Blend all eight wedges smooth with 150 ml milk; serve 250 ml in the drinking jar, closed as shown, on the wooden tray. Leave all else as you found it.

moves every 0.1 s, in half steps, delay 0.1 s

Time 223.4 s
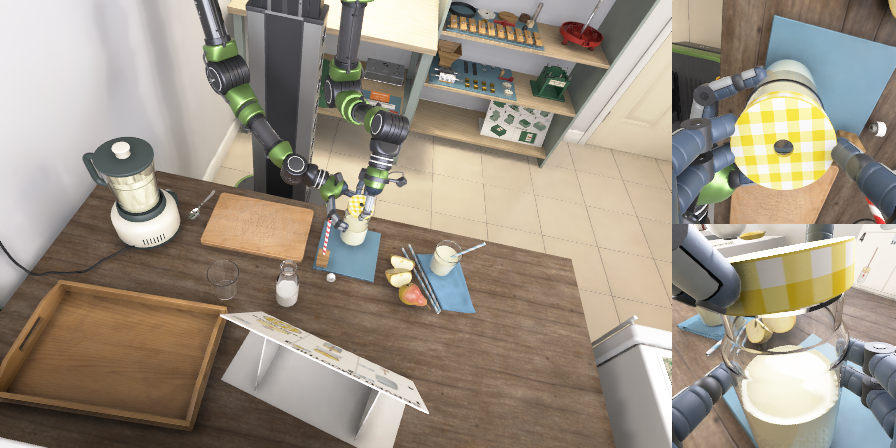C551 R543737438561526425422500437070t500459645i512546647m488546646e441685525 L544718436488599504495504400064t500541645i512460646m488460646e528691529

L485500507497500491500
L487502506496500487500
L491502505494500483500
L493502504492500484500
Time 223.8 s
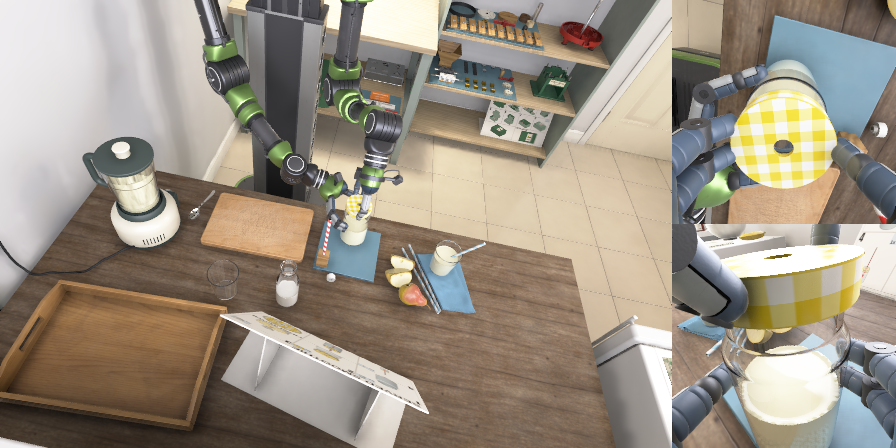C551 R543737438561526425422500437070t500459645i512546647m488546646e441685525 L543718436493600503495503400064t500541645i512460646m488460647e527691531

L496502501494500487500
L499504503495500491500
L500504500498500494500
L501504502499500496500
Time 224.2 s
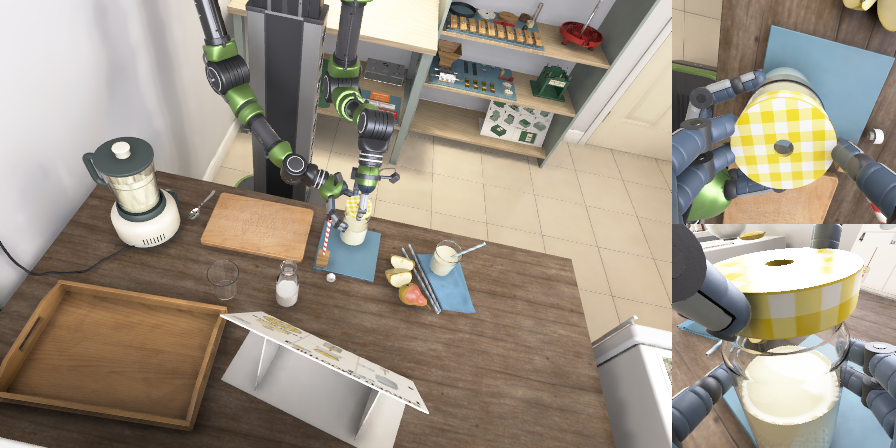C551 R543737438561526425422500437070t500459645i512546647m488546646e441685525 L543719436500600500495500400064t500541645i512460646m488460646e527690534

hold
hold
hold
hold
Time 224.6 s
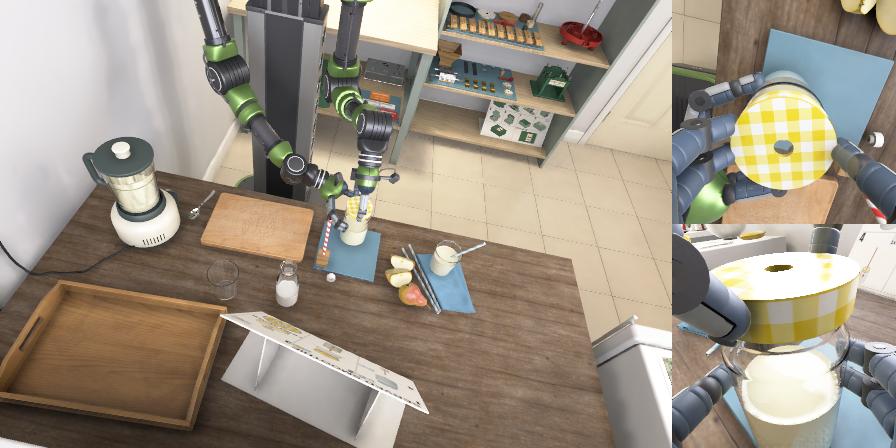C551 R543737438561526425422500437070t500459645i512546647m488546646e441685525 L543720436501600500495500400064t500541645i512460646m488460646e527690534

hold
hold
hold
hold
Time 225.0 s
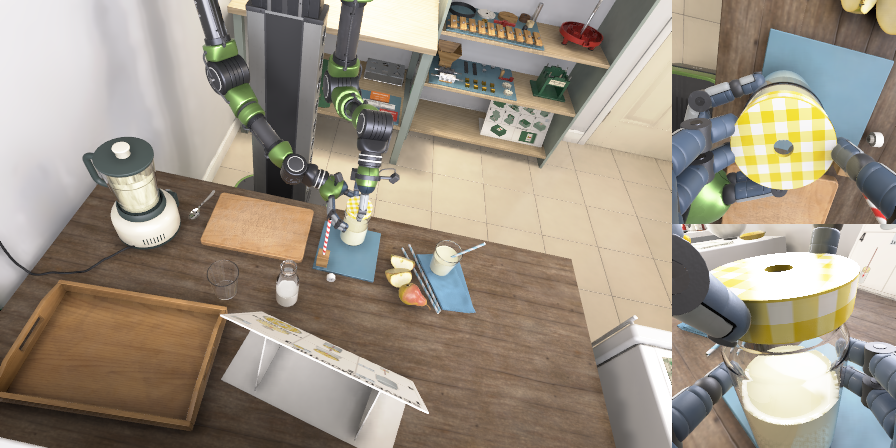C551 R543737438561526425422500437070t500459645i512546647m488546646e441685525 L543720436501600500495500400064t500541645i512460646m488460646e527690534

hold
L496500501
L496504501
L496508501
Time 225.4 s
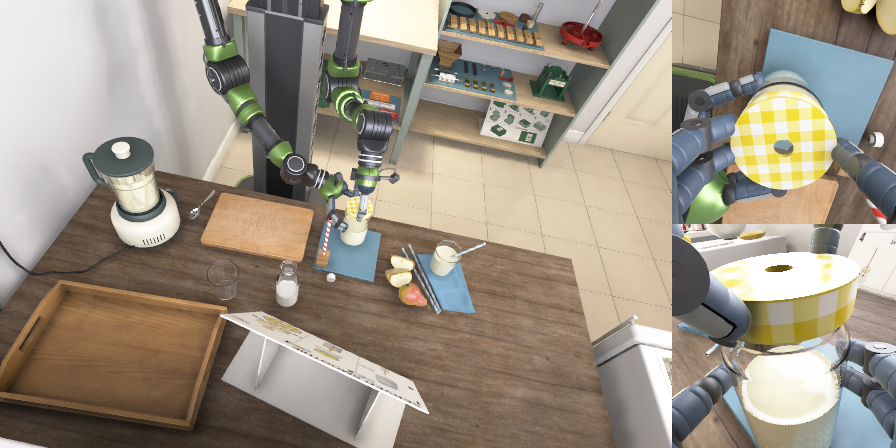C551 R543737438561526425422500437070t500459645i512546647m488546646e441685525 L543720436501600500495500400064t500541645i512460646m488460646e527690534

L499508503
R499498503 L499498503
hold
hold
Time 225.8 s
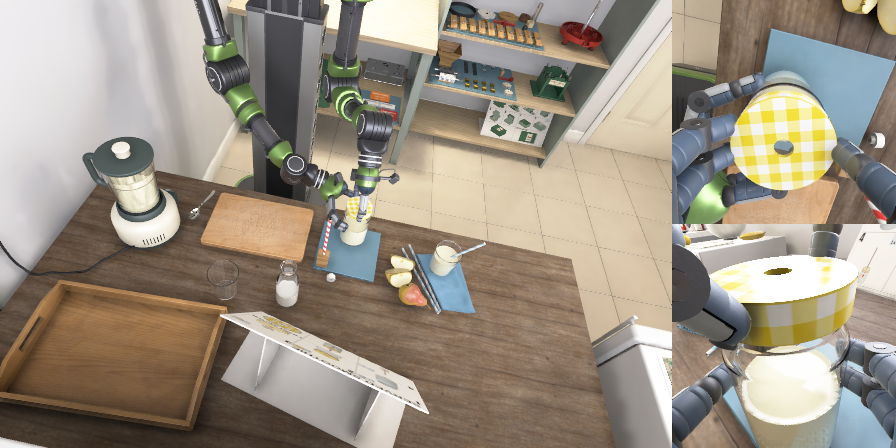C551 R543737438561526425422500437070t500459645i512546647m488546646e441685525 L544720436501600500495500400064t500541645i512460646m488460646e527690534

hold
hold
hold
hold
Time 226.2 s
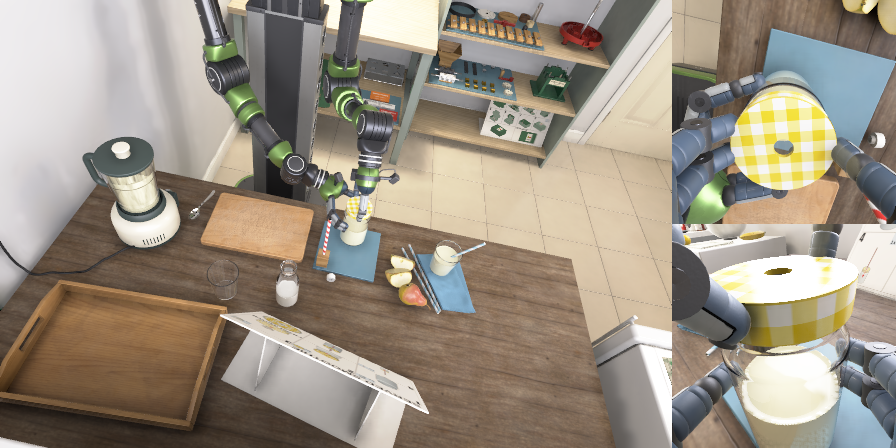C551 R543737438561526425422500437070t500459645i512546647m488546646e441685525 L543720436501600500495500400064t500541645i512460646m488460646e527690534

hold
hold
L496498501500534500500t500469493i500526495m500526495
L496500501500568500500t500489499i500509499m500509499
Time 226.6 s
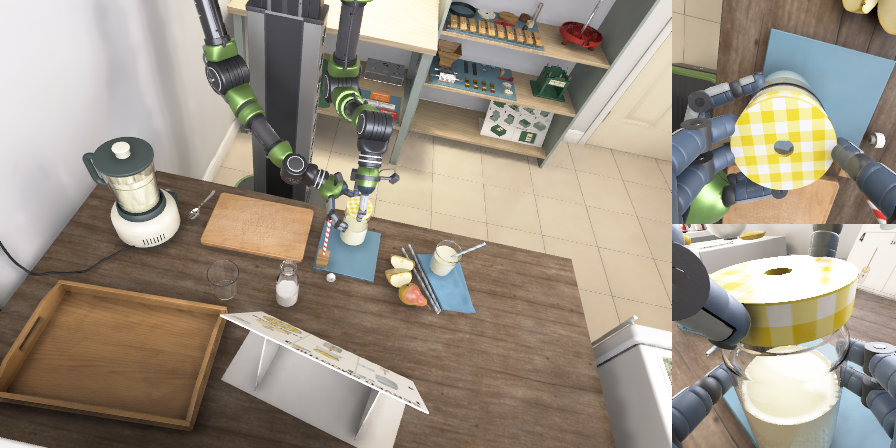C551 R543737438561526425422500437070t500459645i512546647m488546646e441685525 L543720436501600500495500400064t500541645i512460646m488460646e527690534

L497500503500602500500t500501500i500499500m500499500
L497500503498620501500
L497500503498628501500t500499500i500501500m500501500
L498498501498630501500t500497501
